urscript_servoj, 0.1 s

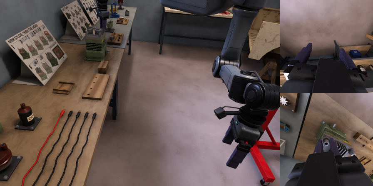R joints 31 115 -119 88 -5 23 -94, -51 -738 215, -1 0 -100, 17 99 0, 26. L joints -3 -2 30 113 20 -105 69, 361 441 192, 12 -4 -99, 87 48 9, 94. Torso joints 628. Base. Camera 880 488 673, -63 -54 -57, -69 72 8
servoj([0.5349, 1.9991, -2.0685, 1.5301, -0.0879, 0.4035, -1.6329]) # right
rq_move(184) # right
servoj([-0.0491, -0.0365, 0.5307, 1.9712, 0.3473, -1.8368, 1.2036]) # left
rq_move(0) # left
set_torso([0.628])
set_base([0.000, 0.000, 0.0000])

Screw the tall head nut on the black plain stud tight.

servoj([0.5344, 2.0001, -2.0693, 1.5301, -0.0859, 0.4039, -1.6375]) # right
rq_move(254) # right
set_base([0.000, 0.000, -0.0001])
